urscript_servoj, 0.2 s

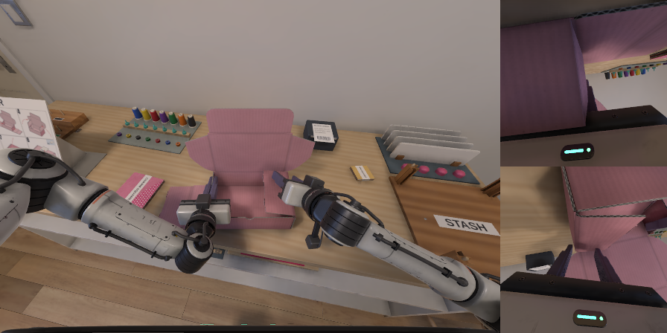R joints 22 39 -54 131 -1 -71 79, 489 -107 97, 80 21 -56, 0 93 35, 55. L joints 74 25 -129 117 -12 -96 125, 505 120 59, 94 2 -33, -2 100 0, 2. Torso joints 373. Base. Head 0 49. Camera 147 0 540, 66 0 -75, 0 -100 0
servoj([0.3912, 0.6835, -0.9349, 2.2787, -0.0238, -1.2391, 1.3816]) # right
rq_move(146) # right
servoj([1.2947, 0.4391, -2.2498, 2.0370, -0.2105, -1.6673, 2.1873]) # left
rq_move(251) # left
set_torso([0.373])
set_base([0.000, 0.000, 0.0000])
set_head([0.0006, 0.8508])

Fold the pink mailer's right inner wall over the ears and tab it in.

servoj([0.4619, 0.5803, -1.0302, 2.2270, -0.0992, -1.4313, 1.2538]) # right
rq_move(168) # right
servoj([1.2748, 0.4275, -2.2700, 2.0065, -0.2565, -1.6737, 2.2082]) # left
rq_move(255) # left
set_base([0.000, 0.000, -0.0002])
set_head([-0.0012, 0.8502])
